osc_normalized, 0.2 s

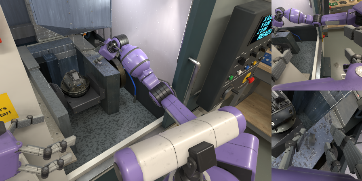R 941 -213 64, 72 15 -68, 50 -79 36, 58. L 383 211 272, 15 -92 -36, -98 -17 4, 128. Camera 44 257 692, 56 -50 -66, -62 -78 7

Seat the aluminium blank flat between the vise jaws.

[0.009, 0.008, 0.003, 0.019, -0.003, -0.223, 0.09, 0.000, 0.000, 0.000, 0.000, 0.000, 0.000, -1.00]
